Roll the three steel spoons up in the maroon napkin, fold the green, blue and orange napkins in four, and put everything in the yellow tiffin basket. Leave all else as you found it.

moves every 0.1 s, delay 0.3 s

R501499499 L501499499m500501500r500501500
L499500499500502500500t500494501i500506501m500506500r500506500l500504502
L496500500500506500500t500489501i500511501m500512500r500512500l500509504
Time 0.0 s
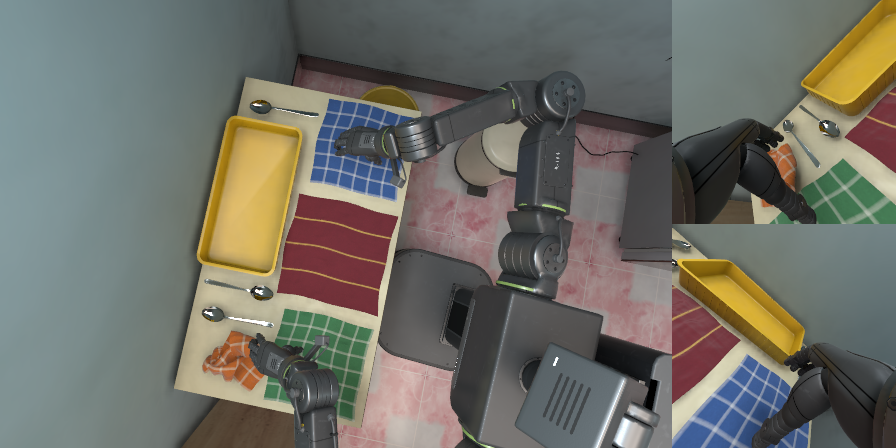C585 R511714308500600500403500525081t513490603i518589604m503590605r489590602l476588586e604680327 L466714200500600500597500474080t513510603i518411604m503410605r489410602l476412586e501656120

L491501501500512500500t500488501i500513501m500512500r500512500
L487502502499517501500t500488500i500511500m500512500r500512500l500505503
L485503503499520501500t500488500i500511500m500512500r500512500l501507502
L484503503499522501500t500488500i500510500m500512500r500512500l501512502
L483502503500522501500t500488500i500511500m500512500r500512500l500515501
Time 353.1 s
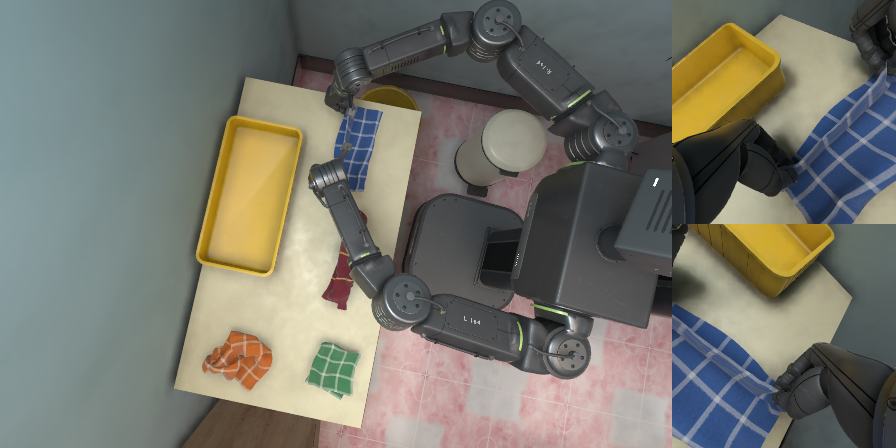C585 R505743347545589490414547520000t512532603i518538604m503537605r489538603l477540591e578684365 L497743302549587500583453469000t512472604i516460605m503464605r489462602l477460592e529677228

L501500499
R502498499500500501500 L502498499
R504496498500500502500e502496503 L504496498501500502500
R506492498501500503500e507491505 L506492497502500503500
R509488497501500505500e509487508 L509489496504500505500
R511486496502500506500e512487510 L511487496505500506500
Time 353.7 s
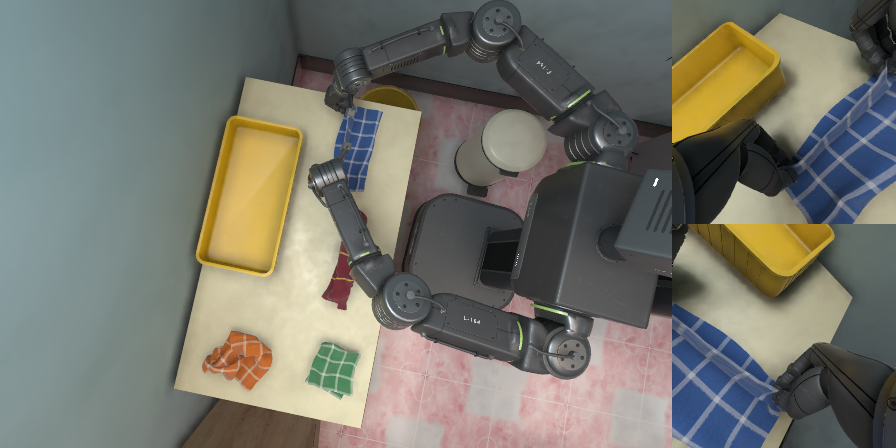C585 R505743347545589490414546520000t512532603i518538604m503537605r489538603l477540591e578684365 L497743302549587500583453469000t512472604i516460605m503464605r489462602l477460592e529677228

R512485496502500507500 L512486496505500506500
R513485496502500507500 L512485495505500506500
R513485496501500507500 L512485495504500506500e501481486
R513485496501500507500 L513486495504500506500
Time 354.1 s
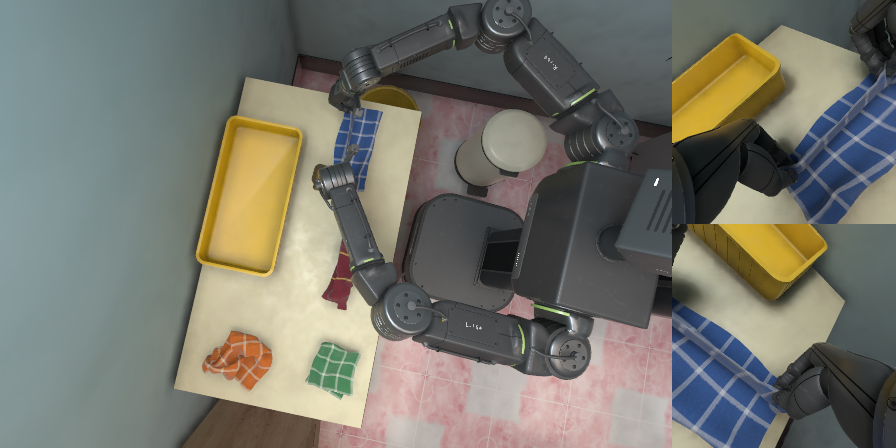C585 R507740346540591491411541520000t512532603i518538604m503537605r489538603l477540591e582680368 L499740301544590503585459467000t512472604i516460605m503464605r489462602l477460592e529673224

R513485496501500507500 L513486495504500506500
R512485496502500507500 L513486495505500506500
R513486495502500507500 L513486495505500505500
R513486495501500506500 L513486495504500505500
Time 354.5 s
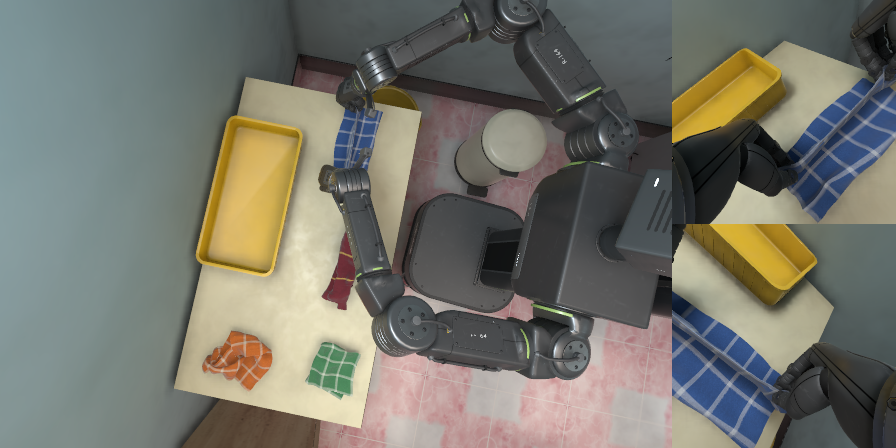C585 R510736345534594493408534521000t512532603i518538604m503536605r489538603l477540591e587677372 L502736300539592507587466465000t512472604i516460605m503464605r489462602l477460592e529667219

R513486496501500507500 L513486496504501505500
R514486496501500507500 L513487495504501506500
R514487496501500507500 L514488495504501506500
R515488495502500506500 L515489495504500505500e505484492
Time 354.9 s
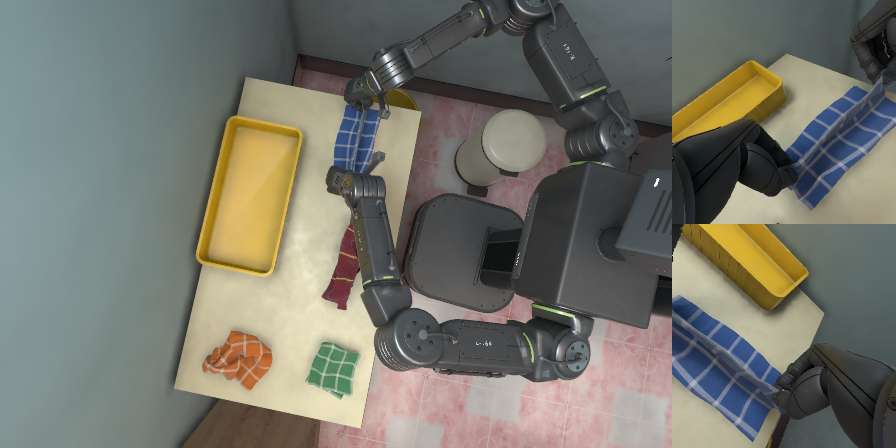C585 R514732344526596495406527522000t512532603i518538604m503536605r489538603l477540591e593676375 L506732299533594512589474464000t512472604i516461605m503464605r489462602l477460592e530661214

R515489494502500506500 L515489495503500505500e505485493
R515490495502500505500 L516490495503500505500
R516491495501500505500 L516491495503501505500
R517492495501500505500 L516492494503501504500
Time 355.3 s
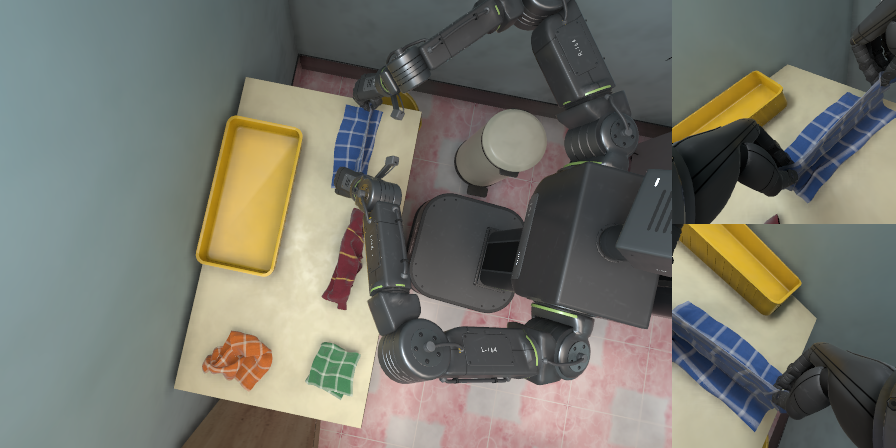C585 R519727343517598496404518522000t512532603i518538604m503536605r489538603l477540591e599675378 L510727298526595516591482462000t512472604i516461605m503464605r489462602l477460592e531657211

R517493495501500505500 L516493494502500504500
R517494494501500504500e513497504 L517494494502500503500
R517494495501500503500 L518495495501500503500
R515497495 L515498495
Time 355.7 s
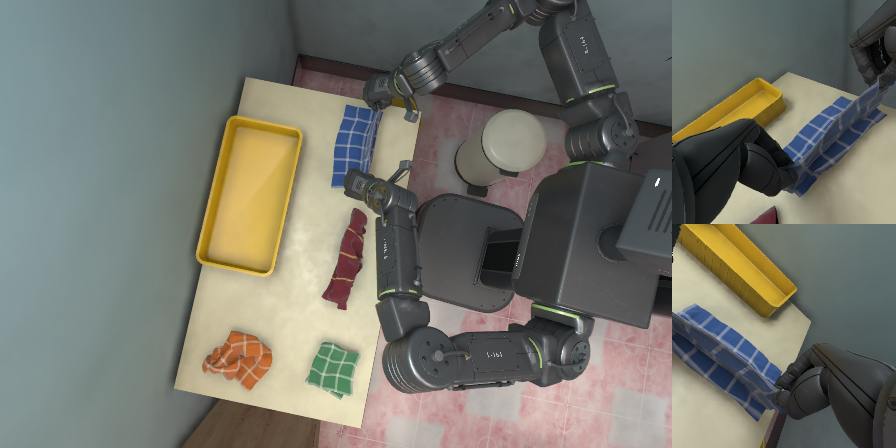C585 R524725342511599498403512522000t512532603i518538604m503536605r489538603l477540591e604675380 L515725297521596519591488461000t512472604i516461605m503464605r489462602l477460592e532652208

R511501497500500499500 L510502497500500499500
R504506498499500497500 L502506498499500497500e499502504
R496509500498500494500 L495509500498500495500
R490510501498500493500 L490511502497500494500
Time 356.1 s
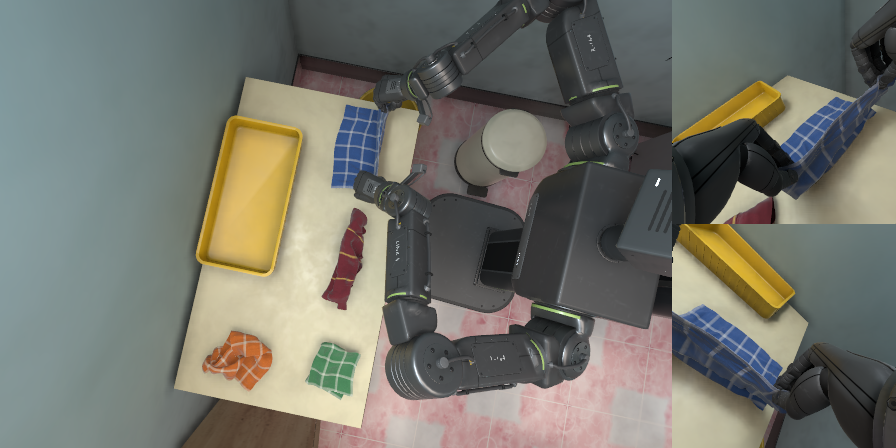C585 R528723341508600499403508522000t512532603i518538604m503536604r489538603l477540591e609674382 L520723295518596521592491461000t512472604i516461605m503464605r489462602l477460592e533650207

R487510502498500493500 L488511503497500494500
R487510503499500494500 L487511503497499494500
R487510503499500494500 L487510503497499494500
R488509503499500494500 L488509502497499495500
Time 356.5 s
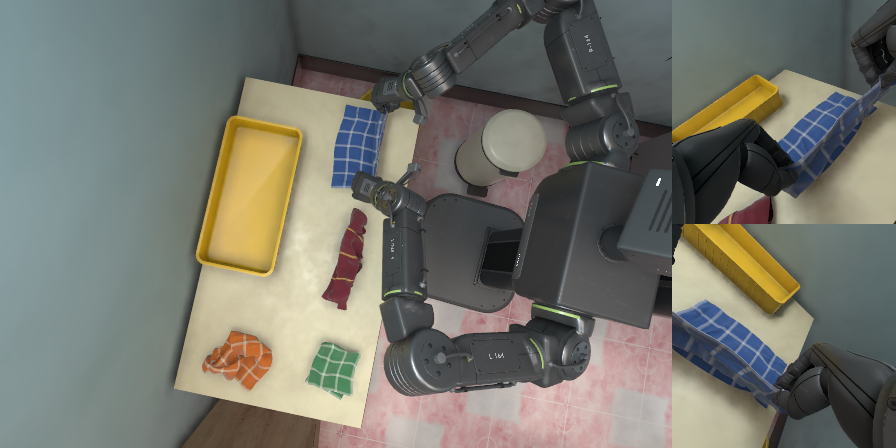C585 R527726341514599497404515522000t512532603i518538604m503536605r489538603l477540591e607674381 L519726296523596518591485462000t512472604i516461605m503464605r489462602l477460592e533651208

R488508502499500495500 L489508502497499496500
R490507502499500496500 L491507501498500497500
R492505501499500497500 L493505501498500497500
R495503500500500498500 L495503500
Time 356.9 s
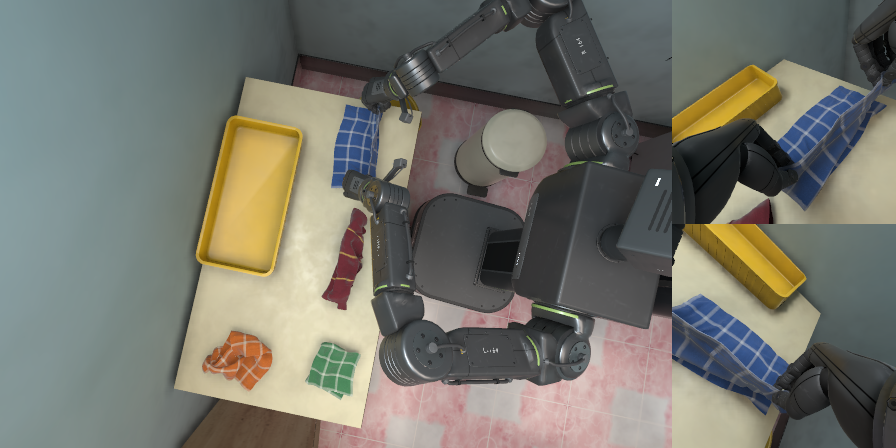C585 R523730342521598495405522522000t512532603i518538604m503536605r489538603l477540591e602675379 L515730297529595515590478463000t512472604i516461605m503464605r489462602l477460592e531655210

hold
R500500500
hold
hold
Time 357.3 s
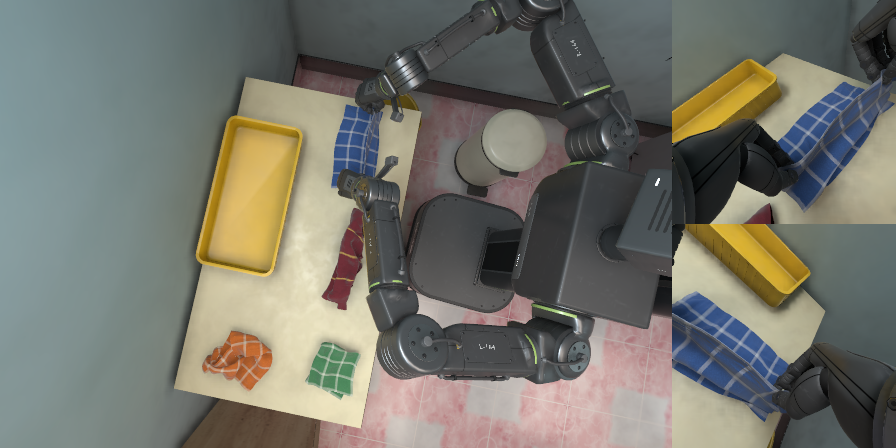C585 R521732343525597494406526521000t512532603i518538604m503536605r489538603l477540591e598676378 L512732297532594513590474464000t512472604i516461605m503464605r489462602l477460592e530658212

hold
R498500499500500499500 L498500500
R495501500 L496501500499500499500
R492501501499500498500 L493502501499500498500
R489502502499500497500 L490503502498500497500
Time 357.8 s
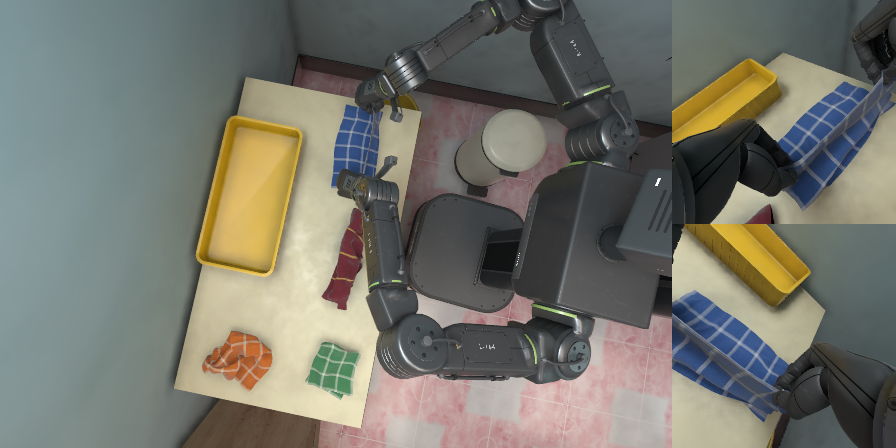C585 R521732343525597495406526522000t512532603i518538604m503536605r489538603l477540591e598676378 L512732297532594513590474464000t512472604i516461605m503464605r489462602l477460592e530658212

R487502502499500496500 L489503503498500496500
R486503503499500496500 L488504503498500496500e499509510
R486503503499500496500 L488504502498500497500
R487504503500500497500 L488505502498500497500
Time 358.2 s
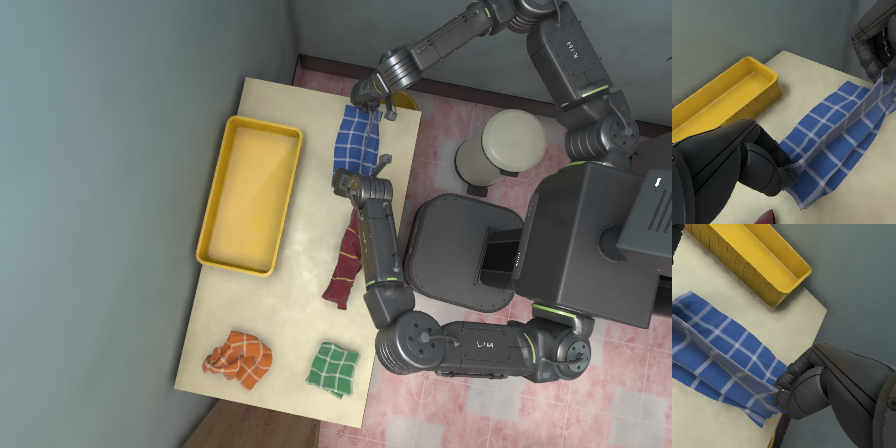C585 R518732343528596494407528521000t512532603i518538604m503536605r489538603l477540591e596676377 L509733298534593511589472464000t512472604i516461605m503464605r489462602l477460592e530660213

R487504502500500496500 L488505502497500497500
R488506502500500496500e483500489 L489506502497500497500
R488507502499500496500 L489507502497500496500
R488508502499500496500 L490507502497500496500
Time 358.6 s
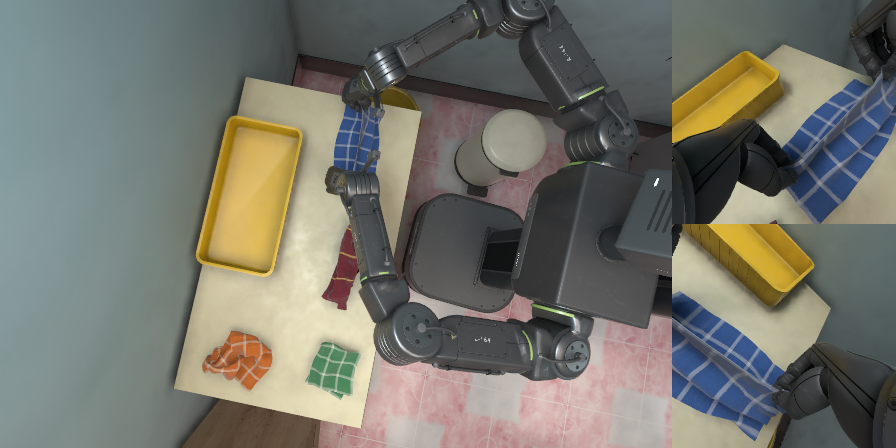C585 R513734345532594493408533521000t512532603i518538604m503536605r489538603l477540591e591677374 L505734299538592509588467465000t512472604i516461605m503464605r489462602l477460592e529663216

R489508503499500496500 L490507502497500496500
R489509503499500495500 L490508502497500497500
R490509502499500495500 L491509502497500497500
R490509502499500495500 L491509502497500497500
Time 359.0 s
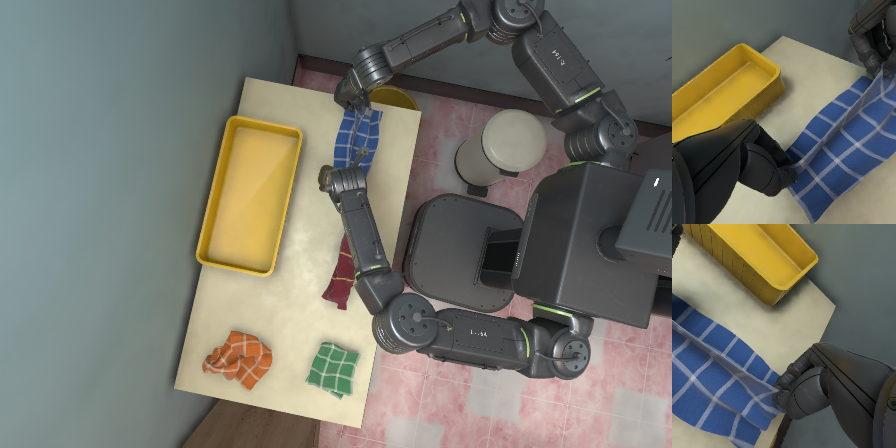C585 R510736345536593492409537521000t512532603i518538604m503536605r489538603l477540591e586677371 L502736300542591506586462466000t512472604i516460605m503464605r489462602l477460592e529667220

R490510501499500496500 L491509502498500496500
R490510502500500496500 L491509502498500496500
R492509501500500497500 L492508501498500497500
R493508501500500497500e487502487 L494508501498500497500
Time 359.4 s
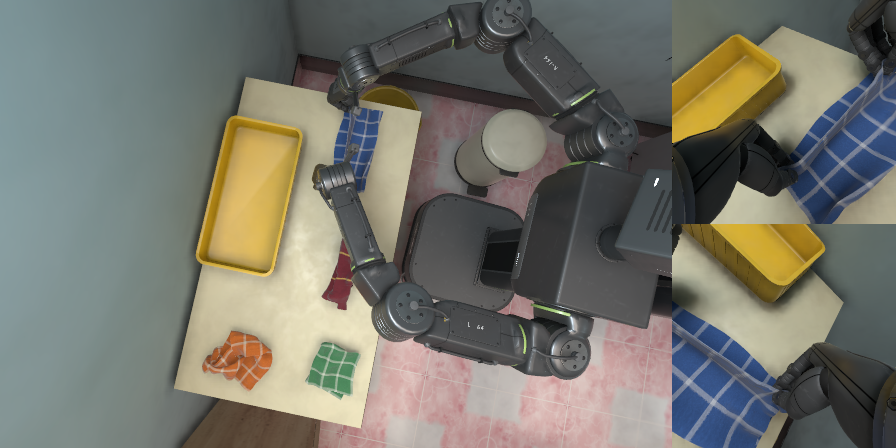C585 R506740347542590490412543520000t512532603i518538604m503536605r489538603l477540591e581679367 L498739301546589502584457468000t512472604i516460605m503464605r489462602l477460592e529671224

R495506501500500498500e489499489 L495506500
R496504500e489498490 L497504500499500499500
R498502500500500499500e493500493
Re495500495 L500500499
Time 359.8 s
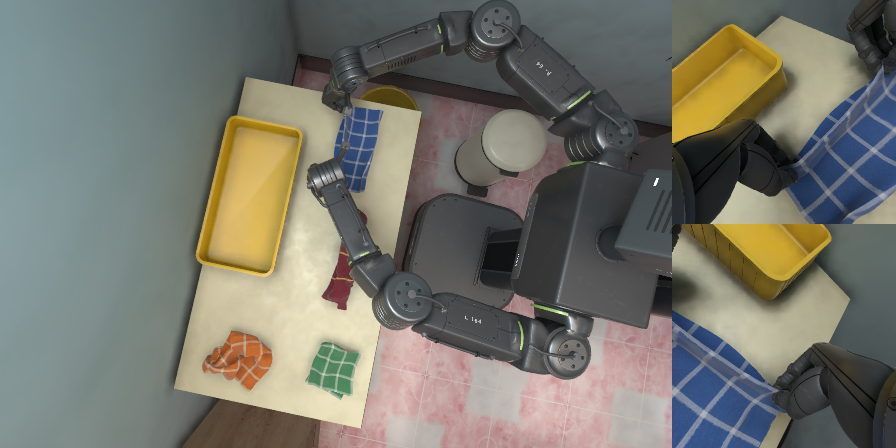C585 R503743347546588490414547520000t512533603i518538604m503536605r489538603l477540591e577681363 L496742302550587500582453469000t512472604i516460605m503464605r489462602l477460592e530676229

L501500499
hold
hold
hold
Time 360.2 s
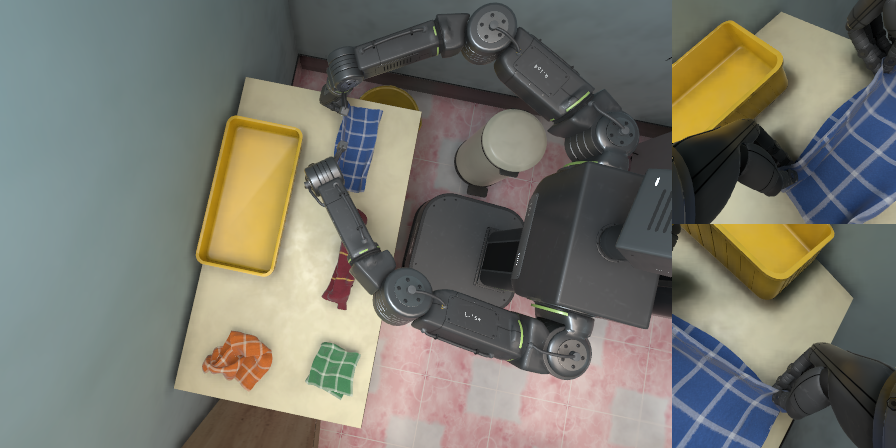C585 R502744348547588490415548520000t512533603i518538604m503536605r489538603l477540591e575680361 L495743302550586500582452469000t512472604i516460605m503464605r489462602l477460592e530677230

Rt503519491i498488494m501496497r500502500l499502501 Lt501490497i501507497m501500499r500498500l499498500
R502498499t502507497i500500499m500507500r499509501l498507501 L502498499t501497499i501496501m499491501r499491501l498491501
R503497499t501493501i500515501m500516501r499515501l498515501 L503497498t500506500i501486502m499482501r499483501l499484500
R503496498t501487502i500519501m500519502r500519500l500516500 L503496498t500509501i500484501m500480501r499483500l501483500
R503496498t501485502i499519500m500513499l501511500 L503496498i500485500m501487500r501489500l501488499
R503496498t500491501i499510500m500508499r501507499l501506499 L503496498m501493499r501494499l501494499
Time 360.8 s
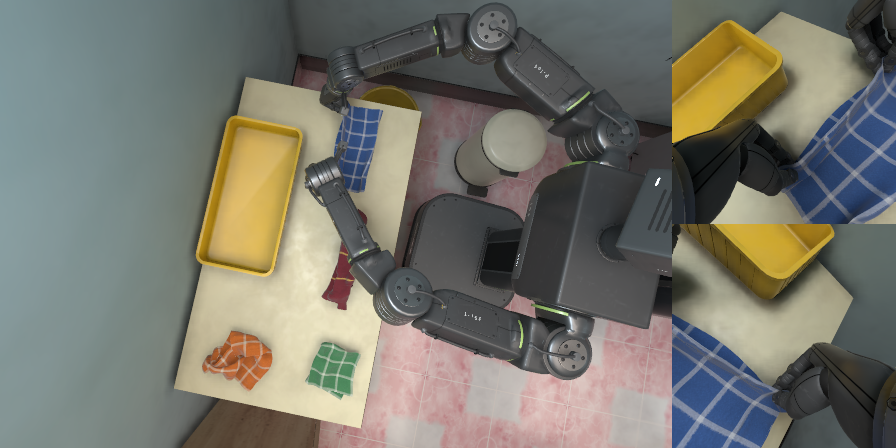C585 R502744348547588490415548520000t512533602i518539604m503538605r489541603l476542592e575680361 L495743302550586500582452469000t513471604i518460605m503461605r489459602l476458592e530677230

R503497498t500497500i500503500l501504499 L503496498m500498500l501497499
R503497498 L503497498i500499500m500499500
R503497498t500501500 L503497498
hold
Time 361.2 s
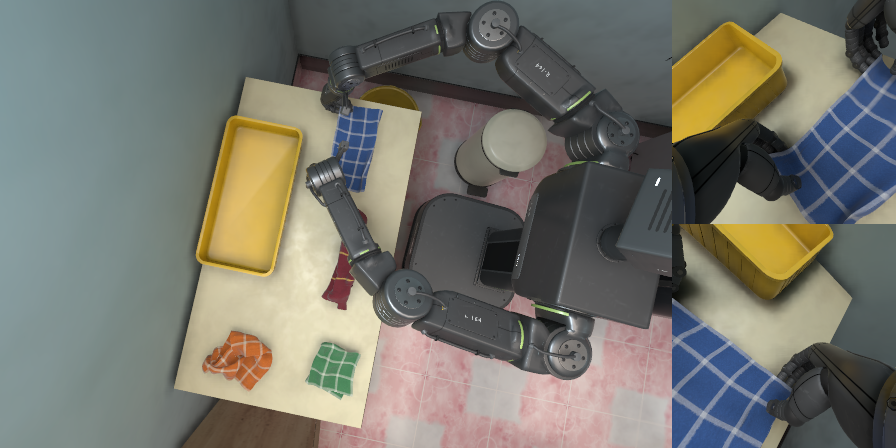C585 R503743348547588490415548520026t513520604i517559605m503556605r489559603l476558592e575679362 L496742302550586500582452469024t513479605i517442606m503442605r489442602l476441592e530676230

hold
hold
R499498500 L499499500499501500500
R496498501 L496498501
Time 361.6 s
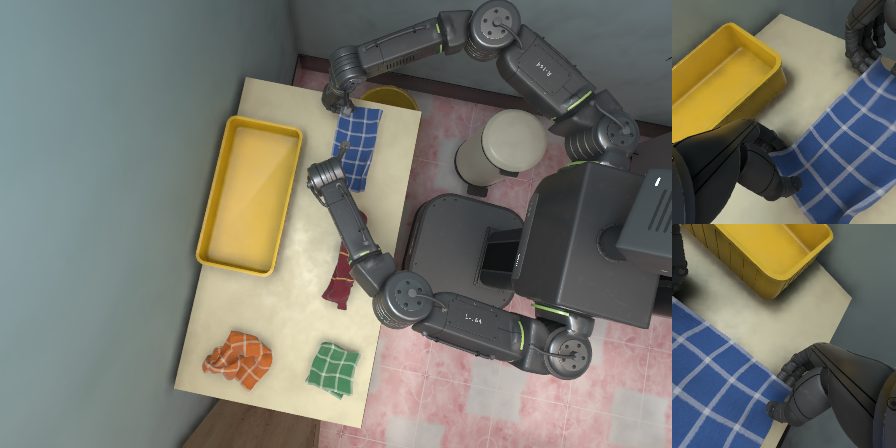C585 R503742347547588490415548520026t513520604i518559605m503559605r490559602l477560591e576679362 L496742302550586500582452469026t513480605i517441606m503441605r489441602l477439591e530675229

R492498501 L492498502499501500500
R489497502 L489497502499501501500
R488496502500500501500 L488496502499501502500
R488495502500500503500 L488495502499501503500
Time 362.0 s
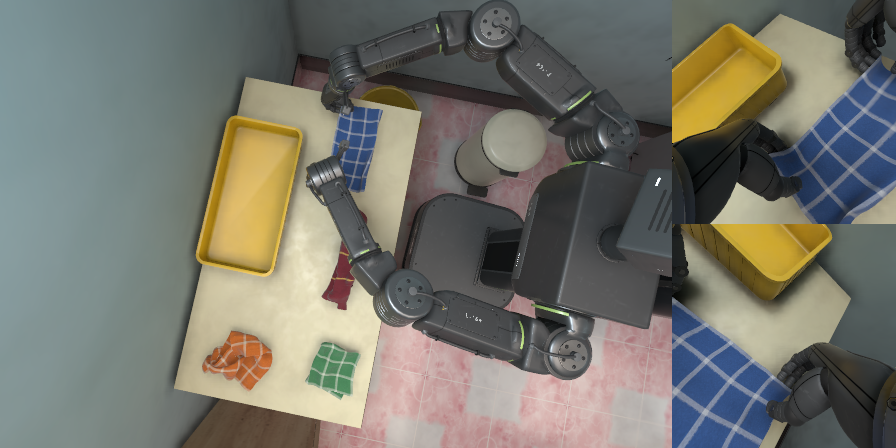C585 R502742348547588490415548520026t513520604i518559605m503559605r490559602l477560591e576679362 L495741302550586499582452469026t513480605i517441606m503441605r489441602l477439591e530676230

R489494502501500505500 L489494502500501505500
R490492502502500506500 L490492502501500506500
R491489502502500507500 L492489501502500507500e499501499
R493487501502500508500 L493488501503500507500e499498495
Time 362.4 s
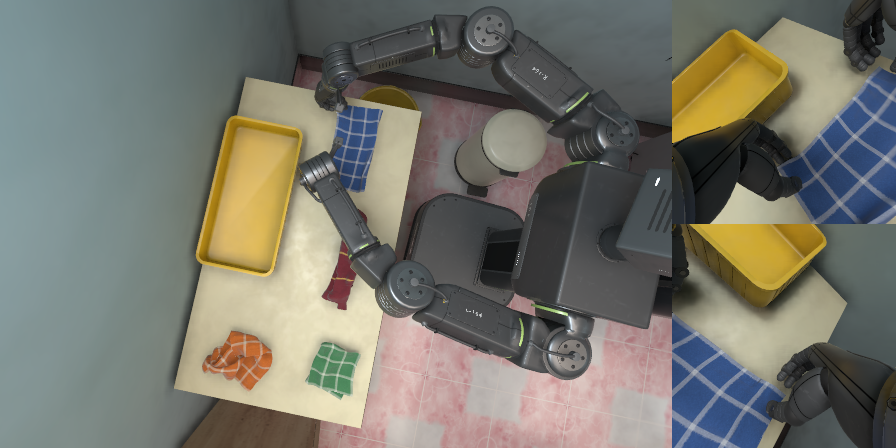C585 R498741349546588489414547520026t513520604i518559605m503559605r490559602l477560591e573680359 L491740303549587497582453469026t513480605i517441606m503441605r489441602l477439591e531677234

R495486501502500508500 L495486500503500507500
R497484500502500507500 L497485500503500507500
R498484500502500506500 L499484499503500506500
R499484499501500506500 L499485499502500506500
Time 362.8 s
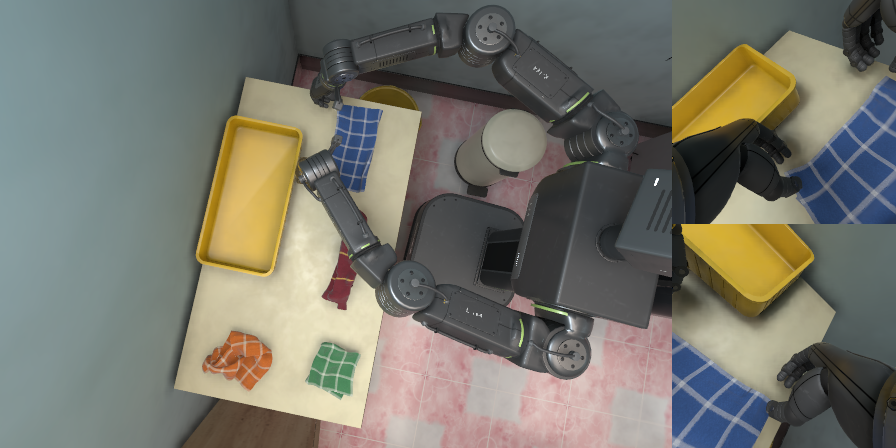C585 R495738350539592491411540520026t513520604i518559605m503559605r490559602l477560591e573679359 L488737304542591499586460467026t513480605i517441606m503441605r489441602l477439591e531677234

R499486499501500505500e505492503 L499486499502500505500
R500487499501500504500 L500487499502500504500
R501490499501500503500 L501490499501500503500
R501492499 L501492498501500502500
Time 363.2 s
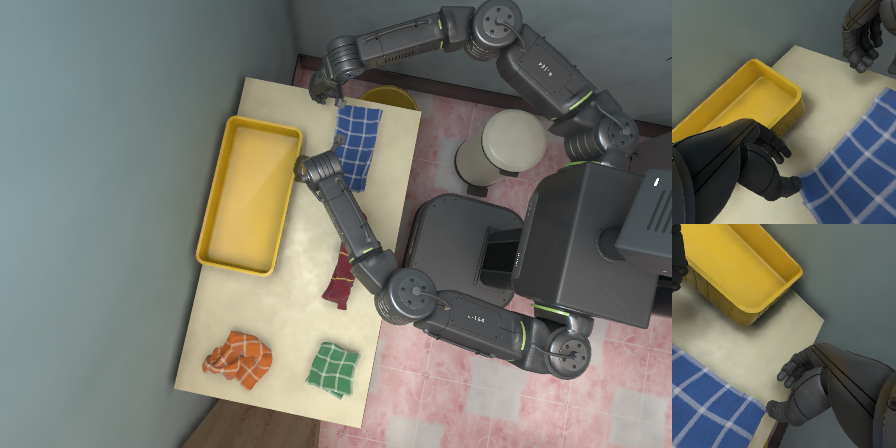C585 R494733350532594493408533521026t513520604i518559605m503559605r490559602l477560591e575677361 L487733304536593501588467466026t513480605i517441606m503441605r489441602l477439591e531673231

hold
R501497499500500501500 L501497499
hold
hold
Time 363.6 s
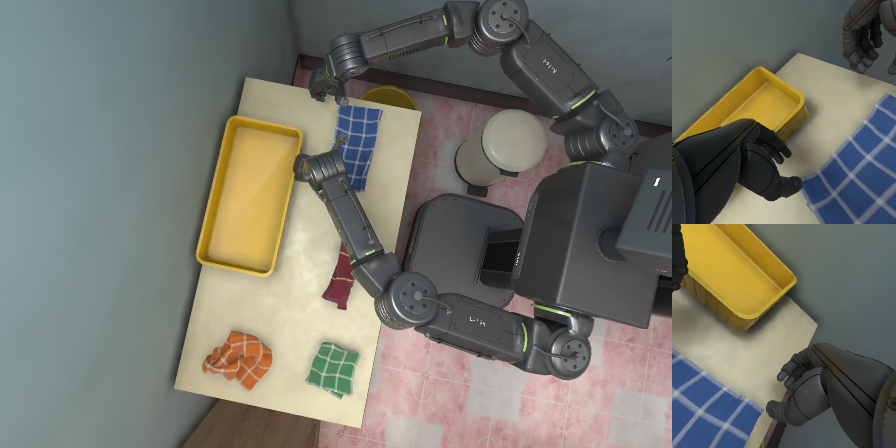C585 R493730350529596494407530521026t513520604i518559605m503559605r490559602l477560591e577674362 L486730304532595502589470466026t513480605i517441606m503441605r489441602l477439591e531671229

hold
hold
R507499497500496501500t500493500i500506500m500507500r500507500l500506500 L503499499500503501500t500505500i500495500m500495500r500495500l500495500
R513498495500492502500t500488500i500512500m500512500r500511500l500512500 L505499499500507502500t500510500i500490500m500490500r500490500l500490500
R522498492501486503500t500486500i500513500m500513500r500514500l500512501 L508498500500513504500t500514500i500486500m500486500r500487501l500487500
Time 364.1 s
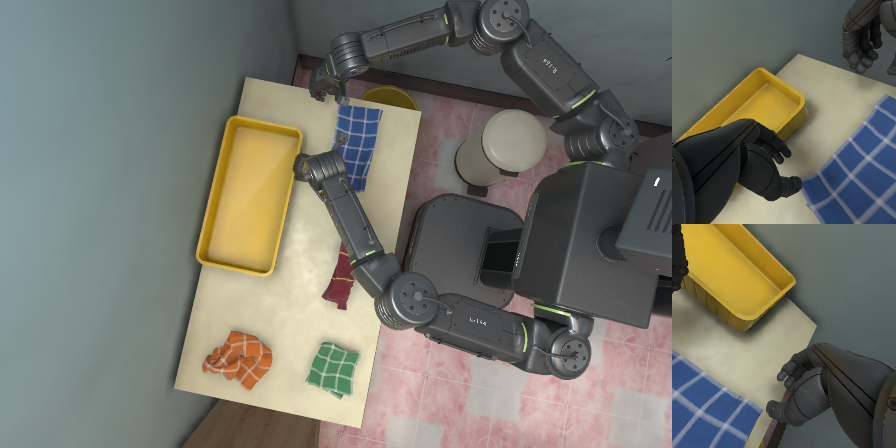C585 R493730350528596494407529521026t513520604i518559605m503559605r490559602l477560591e577674363 L486729304532595502589470466026t513480605i517441606m503441605r489441602l477439591e530670229

R529497489501482504500r500509500 L511498500500517505500r500490500l500491500
R534497487500479504500l501502500 L513498501500519505500
R535496487500478504500l500502500 L513498501501520505500
R535497487499478504500e529500519 L513498501501520505500l500499500e498499493
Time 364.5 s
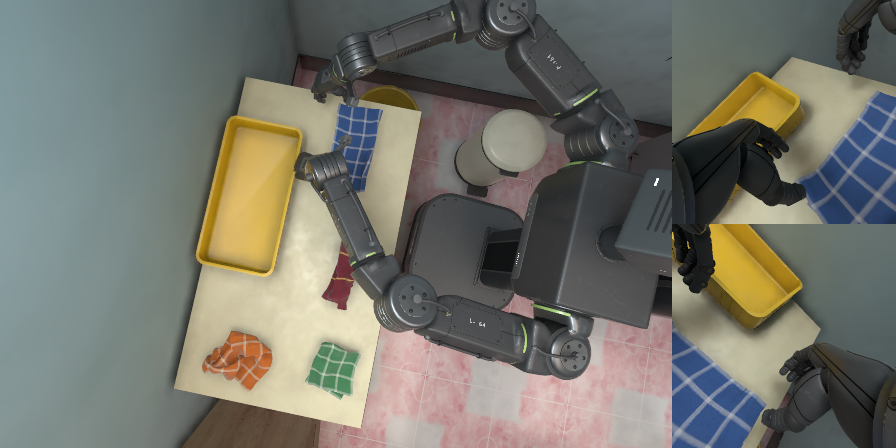C585 R497730349527596497404527512050t513508604i518571605m503571605r490572602l476574592e580674366 L488729305530595500587473458048t513491605i518429606m503430605r489430602l477427592e530670228

R534497487499477504500 L513498501501520505500e498500493
R534498487499477504500l500501500 L514498501501520505500e499498493
R533498487499477504500 L514498502502520504500
R531498486498478504500 L515499502502520504500
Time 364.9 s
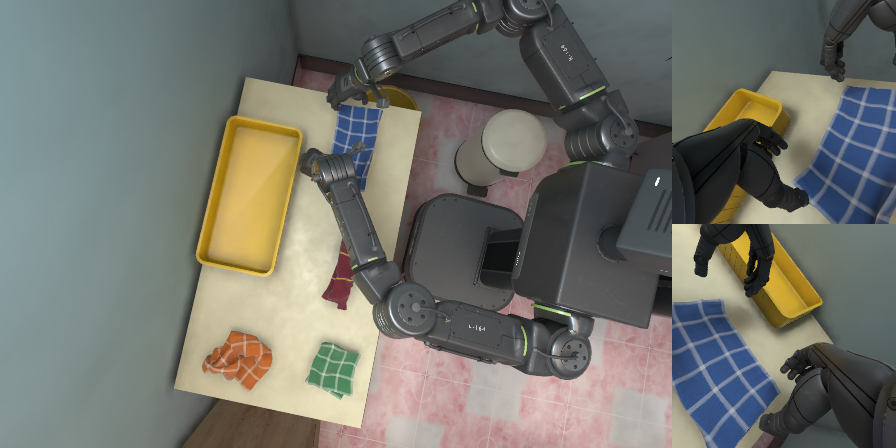C585 R508729345522598503403522489056t513505604i518573605m503573605r490574602l477575592e590674373 L491729305523597494577478440055t513495605i518426606m503427605r489426602l477424591e529670225

R530499486498478504500 L515499503503520504500
R528500485498478504500 L516500503503520504500
R526501484498478504500 L516501504503520504500
R524502483497478503500 L517502505503520504500
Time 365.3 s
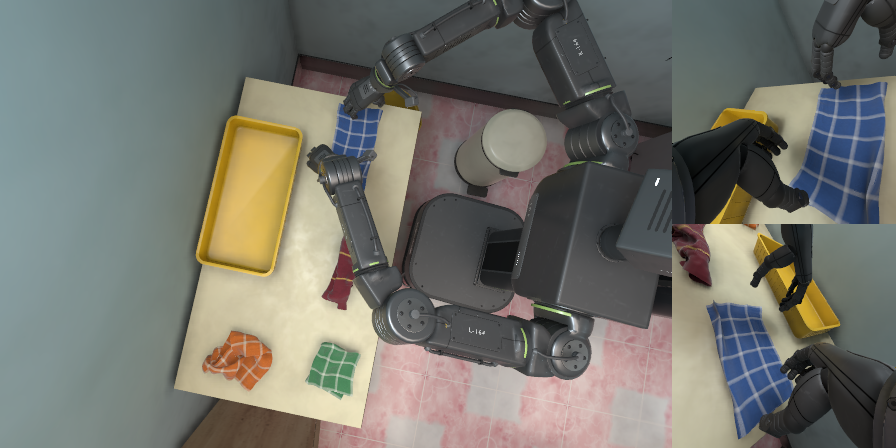C585 R518729341515599506408517464056t513505604i518573605m503573605r490574602l477576591e599675378 L496729306517598491562482424055t513495605i518426606m503427605r489426602l477424591e529669222

R522503483497478503500 L518503506503520504500
R520504482497478503500 L519503508504520504500
R519504481497478503500 L520504508504520503500
R517505480497477503500 L520505509504520503500
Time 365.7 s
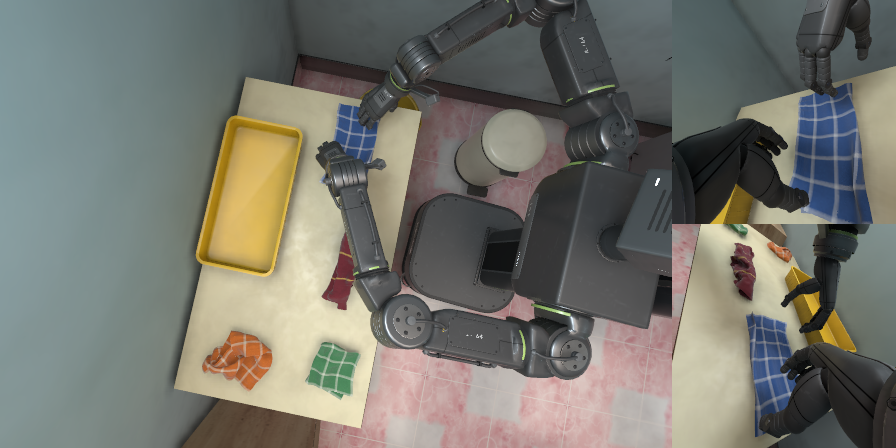C585 R526729336509599507419512442056t513505604i518573605m503573605r490574602l477576591e606677381 L500729308510599491544488411055t513495605i518426606m503427605r489426602l477424591e528671220

R515505479497477502500e498504500 L521506510504520502500e500511502
R514506479496478502500e496504499 L521507511504520502500
R513506479496478502500e494504498 L520507511505520502500
R512507479496478502500 L520508512505520502500
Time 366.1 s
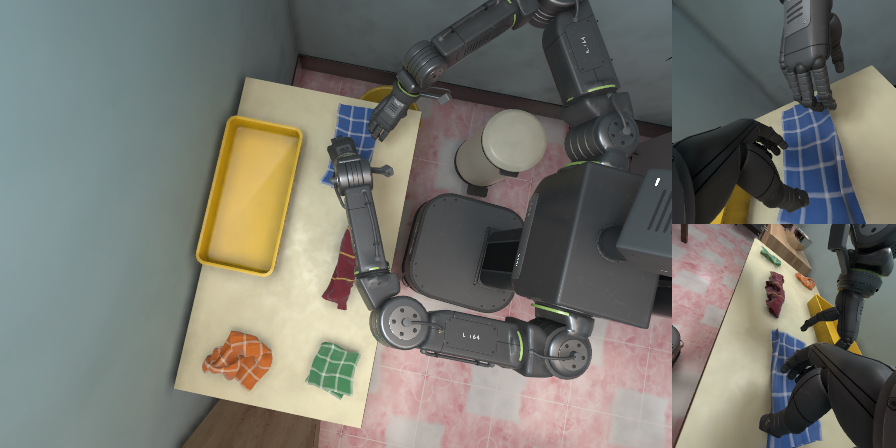C585 R532731331504600506436507423056t513505604i518573605m503573605r490574602l477576591e609680382 L506731311504600493523493403055t513495605i518426606m503427605r489426602l477424591e528675219

R510508479496478502500 L518508512505520502500
R506509479497480501500 L515509512504518501500
R502510481497482501500 L512510511503516500500
R499510483498486500500 L509509509502513500500
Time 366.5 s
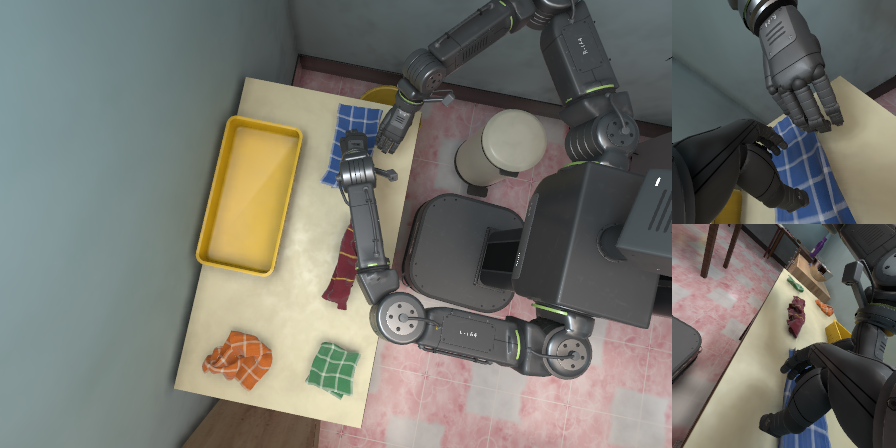C585 R536733325501600503454503411056t513505604i518573605m503573605r490574602l477576591e608681382 L512733315501600497504497400055t513495605i518426606m503427605r489426602l477424591e528679221

R498508486499489500500 L506508507501509500500
R498505491 L503505505501506500500
R499502495
L501500500500501500500
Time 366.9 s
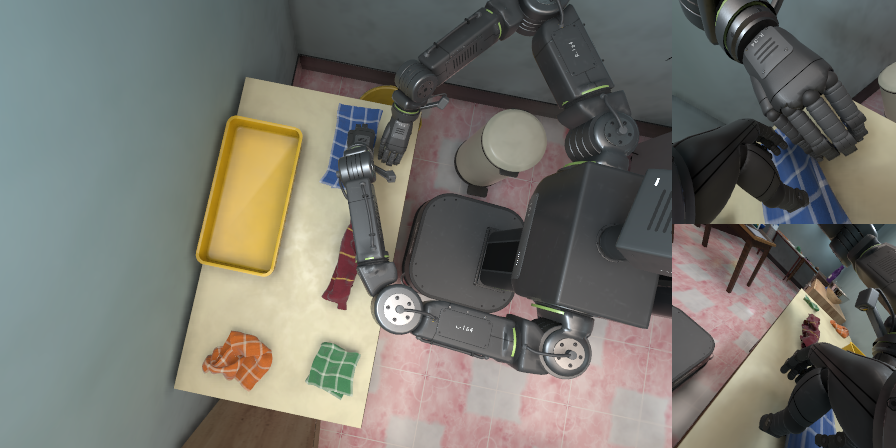C585 R536737318500600499476499403056t513505604i518573605m503573605r490574602l477576591e603684380 L516737319500600501483501401055t513495605i518426606m503427605r489426602l477424591e528685224

hold
hold
B501500500
B508500500
B520500500
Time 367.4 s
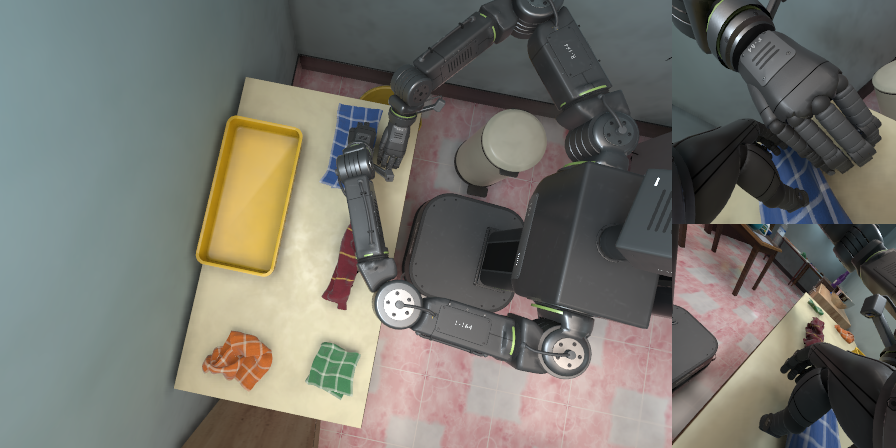C585 R536738317500600499479499402056t513505604i518573605m503573605r490574602l477576591e600684379 L517738320500600501479501402055t513495605i518426606m503427605r489426602l477424591e529687226

B533500500
B538500500
L498501499 B535500500
B524500500
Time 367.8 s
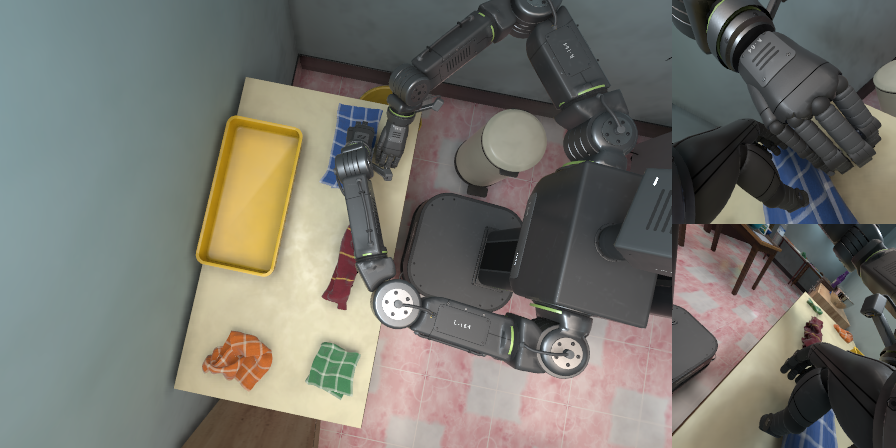C585 R534737317499600499479499402056t513505604i518573605m503573605r490574602l477576591e597685380 L514737321500600501479501402055t513495605i518426606m503427605r489426602l477424591e526687227

hold
hold
hold
hold
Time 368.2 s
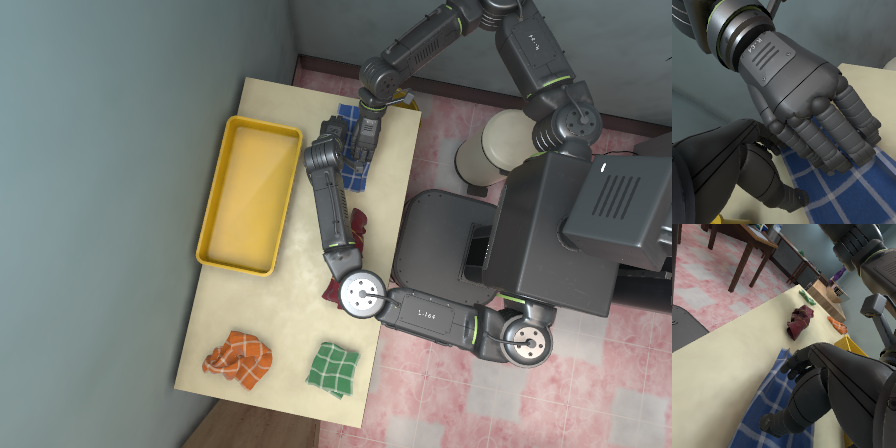C585 R518738321500600499479499402056t513505604i518573605m503573605r490574602l477576591e584684384 L499739325501600501479501402055t513495605i518426606m503427605r489426602l477424591e512687231

hold
hold
hold
hold
